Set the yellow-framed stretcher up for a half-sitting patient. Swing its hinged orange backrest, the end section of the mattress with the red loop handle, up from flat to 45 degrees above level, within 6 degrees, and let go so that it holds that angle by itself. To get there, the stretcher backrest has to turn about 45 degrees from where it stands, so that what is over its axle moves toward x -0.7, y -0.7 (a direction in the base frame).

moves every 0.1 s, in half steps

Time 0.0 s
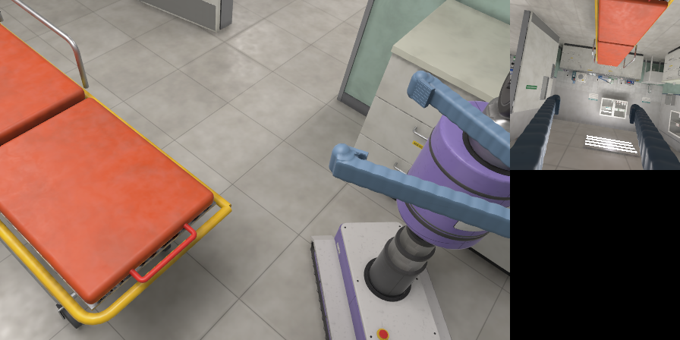C551 R553609366426507567433504426190e654525368

R500498502
R491512504498498500500
R480536507492496501500
R466560510486496501500
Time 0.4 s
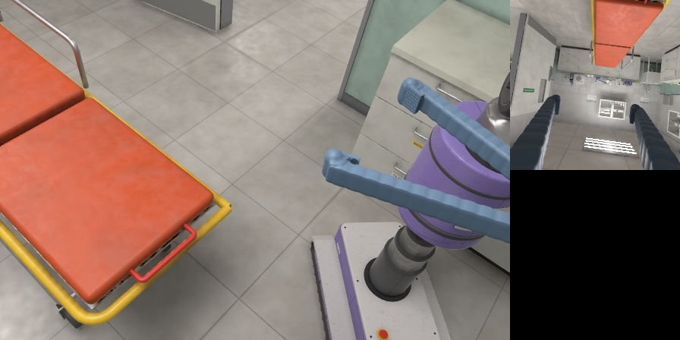C551 R550615367425509566434500425190e653525367

R457580514482496501500
R450592515478496498500
R451592513474498497491
R451590513472500497500
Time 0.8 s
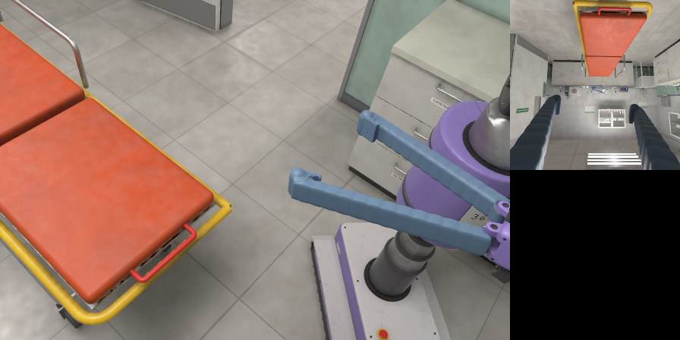C551 R540635370424518563435488425181e646528364

R450592515470500497478
R450592515468502498500
R452590516468504498483
R451592513468504498500
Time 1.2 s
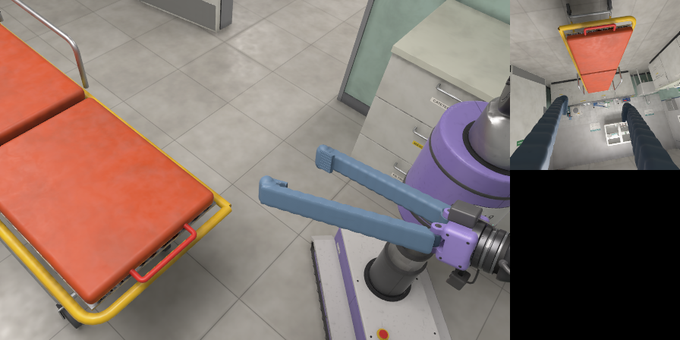C551 R529656373426531560433472432149e637532363

R451592513468506498483
R452590516466508498500
R450592515466510498483
R450592515466510498500
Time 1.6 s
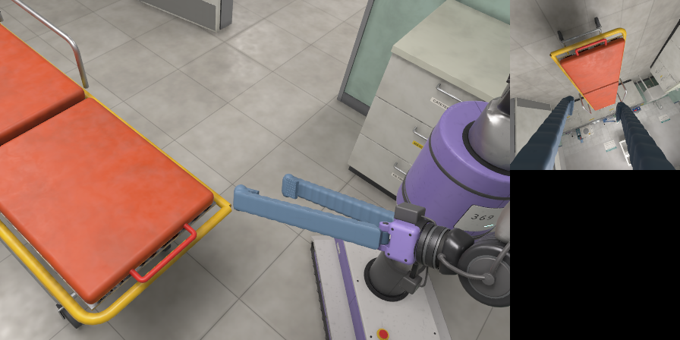C551 R518676376431545557428457446117e626536363

R451590513464512499483
R451590513464514499500
R453588514465514500483
R453588514467514500500
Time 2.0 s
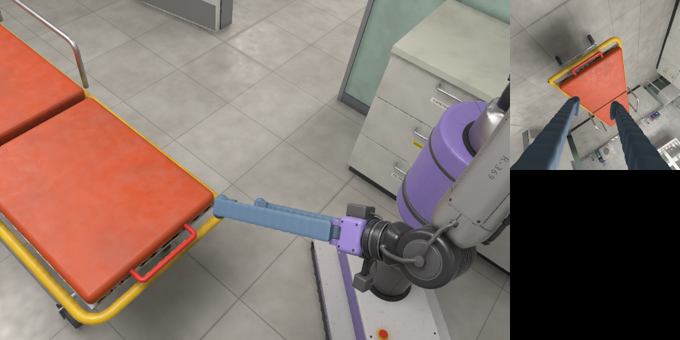C551 R507697379437558552423445468085e613541365

R453586512467514500483
R455586512465516500500
R455584514465518500483
R455582514467518500500
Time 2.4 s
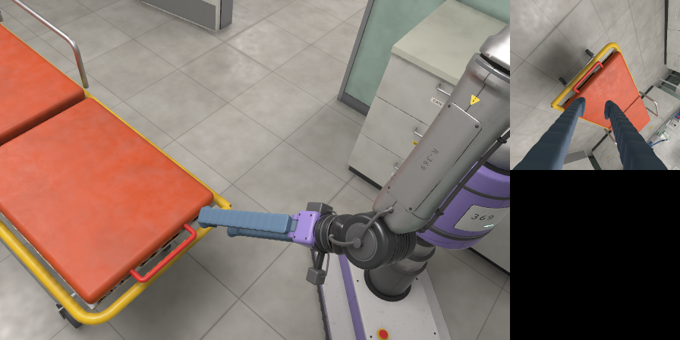C551 R497716382444569545420440493053e599548369

R455584512469518500483
R455582510469518500500
R457582512467518500489
R455580514467518500500
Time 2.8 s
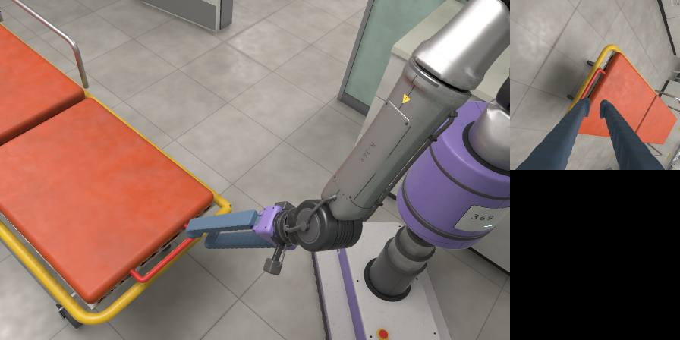C551 R488735384450579537421441519027e586556374

R457580514469520500500
R457580512469520500500
R457578510469520500500
R459572511471520501500
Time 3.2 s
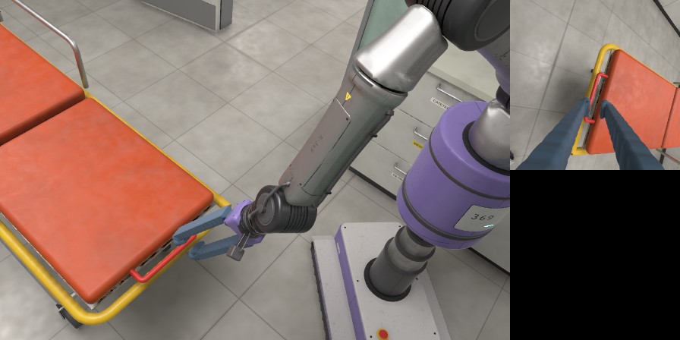C551 R479753387456586527426448544027e572566381

R461564511476518500500
R470550509480514500500
R477536506484510501500
R487522504489506502500
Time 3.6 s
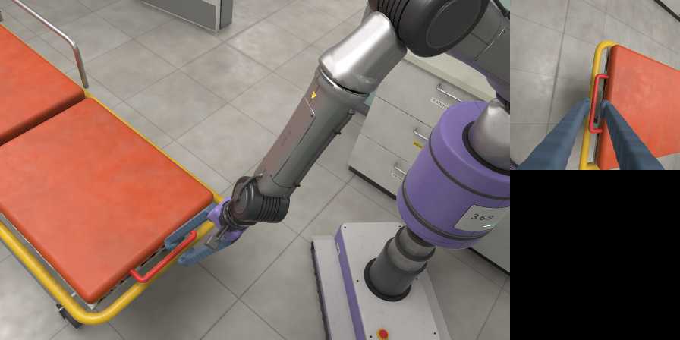C551 R473764389459589520432455557027e564573387

hold
hold
hold
hold
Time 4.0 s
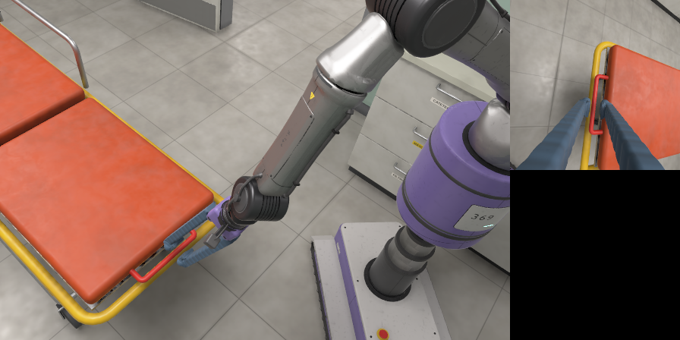C551 R472764388458589519432455558027e563574388

hold
hold
R500496502
hold
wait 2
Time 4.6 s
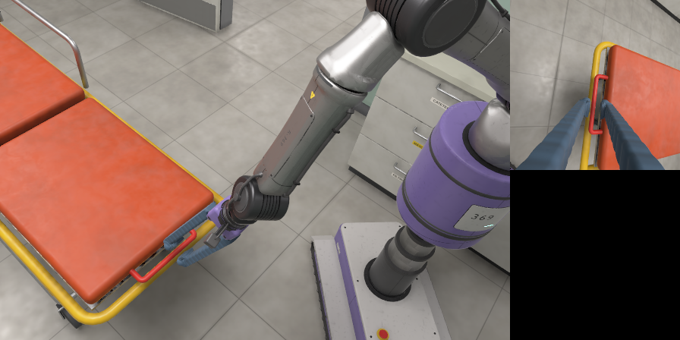C551 R472764389458589519432455558027e563574388

R491526506
R482554511
R473568513
R471564513
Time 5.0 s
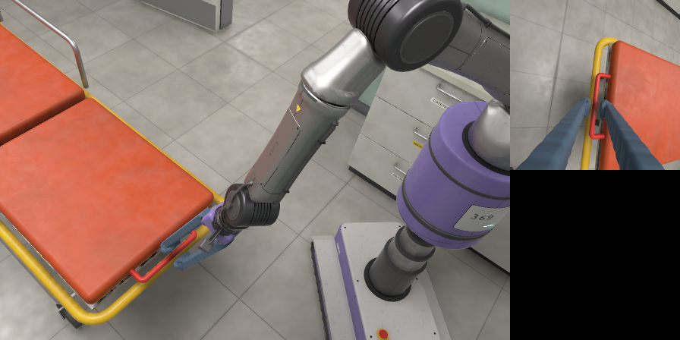C551 R470772390459589519432456558027e558583388

R474552511
R478540510500498500496
R486524508
R491512504500500502495
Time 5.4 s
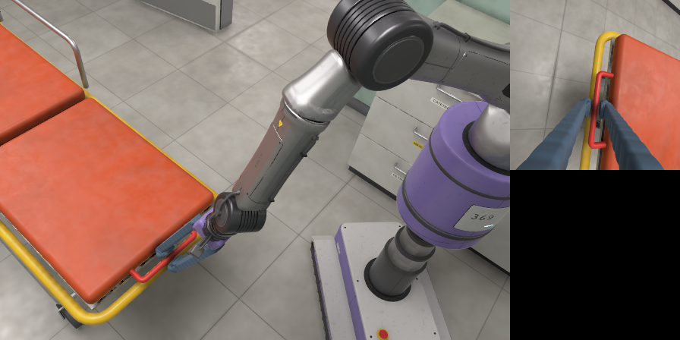C551 R464783393459589519431456558023e552592389

R496508501
R498502500
hold
hold
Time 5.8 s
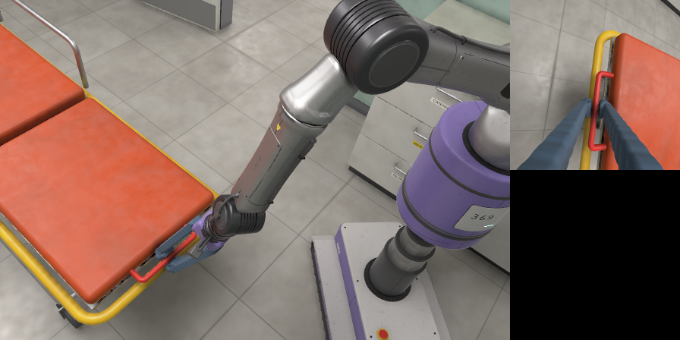C551 R464785393458589520432455558018e552593389

hold
R500498500500500500482
hold
hold
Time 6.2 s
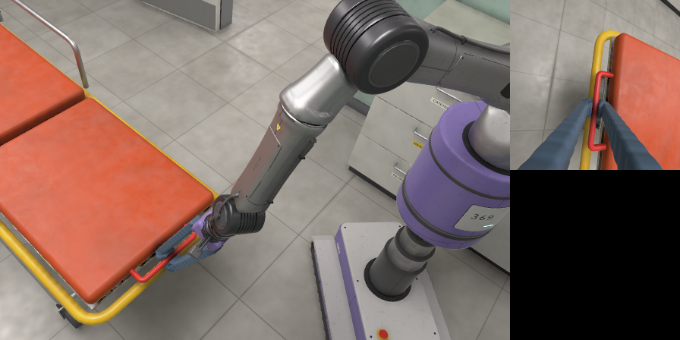C551 R464785393458589520432455558011e552593389

hold
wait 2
R500484502
R498466502
R497434504
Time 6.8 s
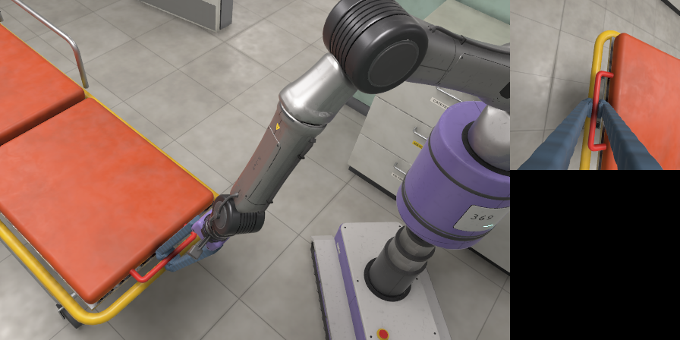C551 R464784393459589520432456558011e552592389

R495404505
R493386507
R490378508
R488372512
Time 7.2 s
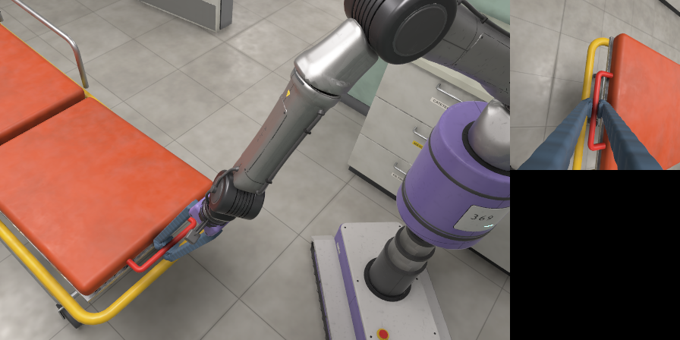C551 R464766393460590520431457559011e559578392

R485372514
R483374517
R478374520
R476374522
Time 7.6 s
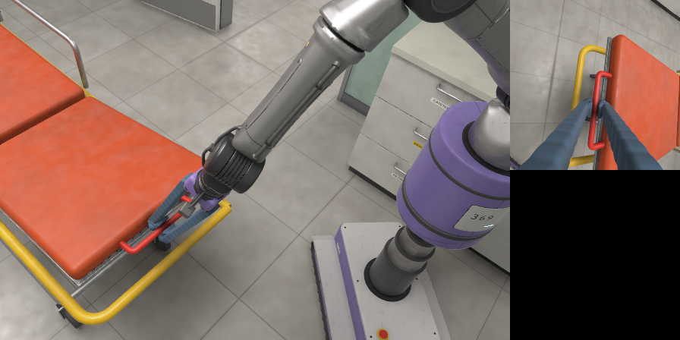C551 R462744395461590520431457559011e567564397

R473374526501498506500
R471376527
R468376529
R466378530
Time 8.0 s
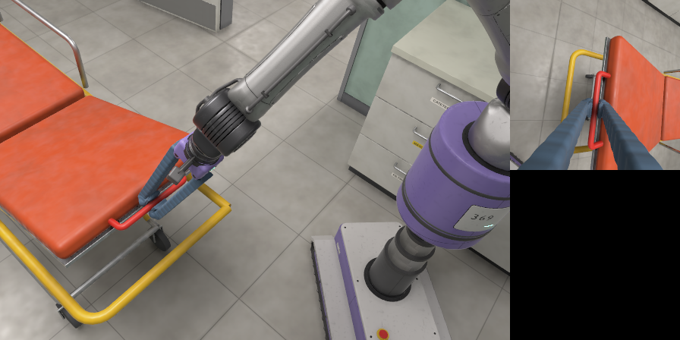C551 R458725398461590520431457559011e574553403

R463378534502498509500
R461378536
R461382538
R458382539501498506500
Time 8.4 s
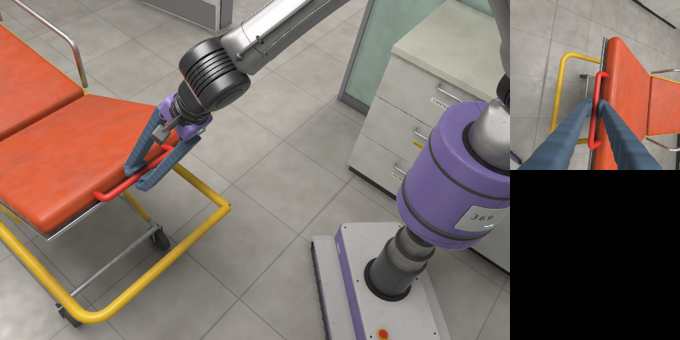C551 R450702404461590520431457558011e579546408

R456382543
R453384544
R451386546
R449388548504498511500
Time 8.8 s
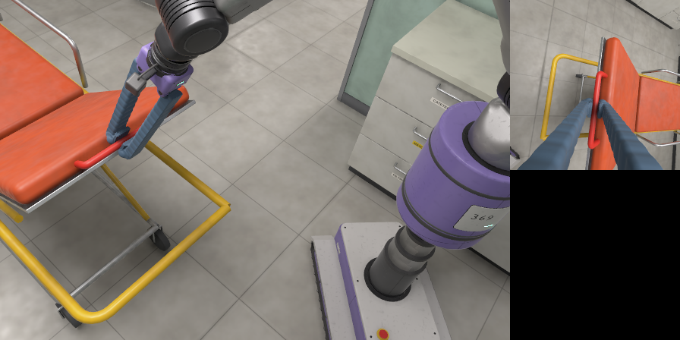C551 R442682411461590520431457558012e580544413

R448390549
R451400548
R455410545502500509500
R463426538
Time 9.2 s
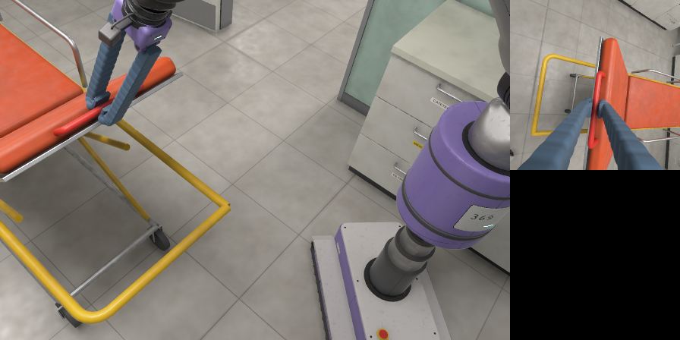C551 R433666419460589521431456558012e578545417

R472442529
R484456519
R492466513
hold
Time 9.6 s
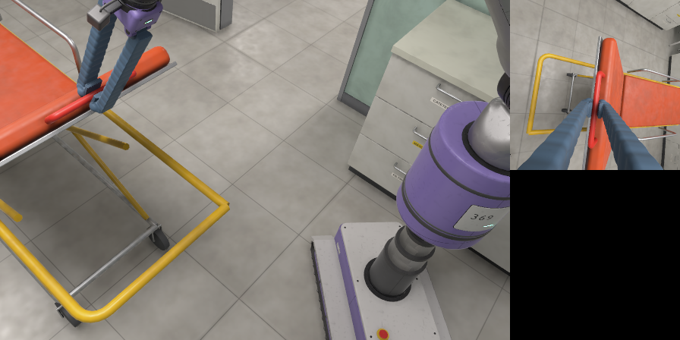C551 R429662422460589522432455557012e577546417

hold
R499476506501498506528
R499482504501498506533
R504488499
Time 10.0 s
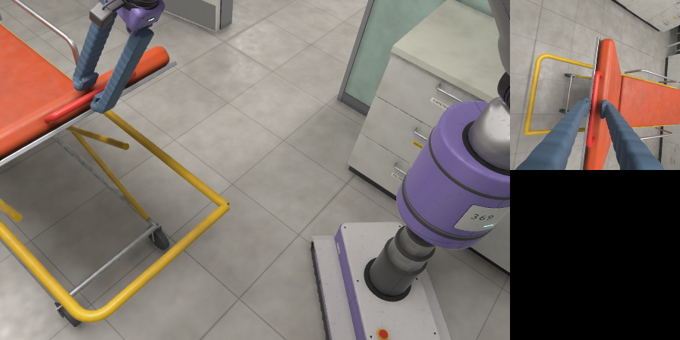C551 R429660422457588523433452557041e578545418

R507502493500500502523
R514482488
R529446487500500500529
R540422483
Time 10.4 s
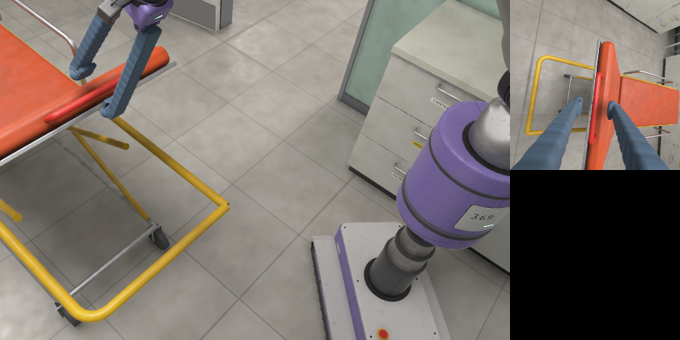C551 R433655420456587523433452557080e583541417

R543414477
R543414477
R538422483
R522454492
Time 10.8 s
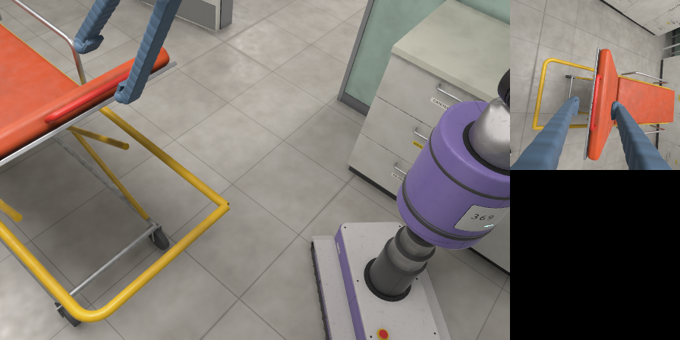C551 R441638416456587523433452557090e593534416

R507484497
hold
hold
hold
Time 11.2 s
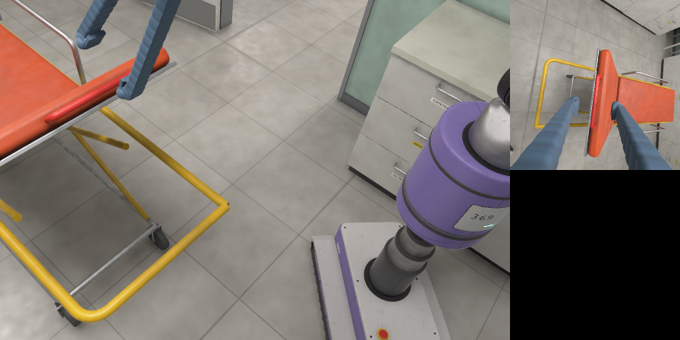C551 R442636415457587523433452557090e593533416

hold
hold
hold
hold
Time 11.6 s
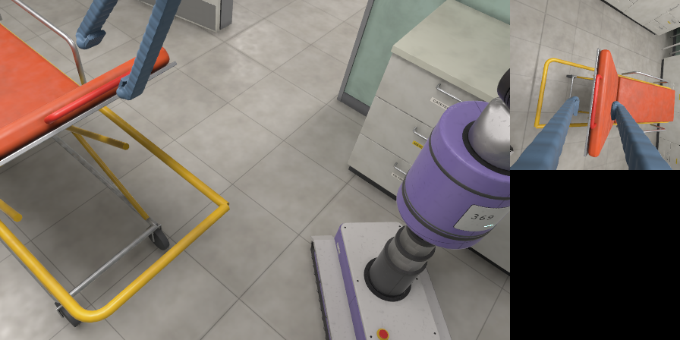C551 R442636415457587523433452557090e593533416

hold
hold
hold
hold
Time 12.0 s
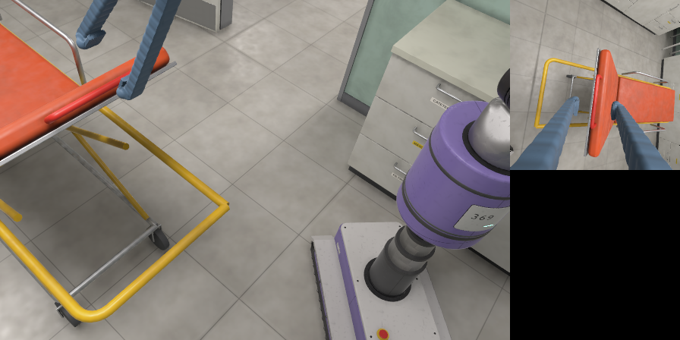C551 R442636415457587523433452557090e593533416

done
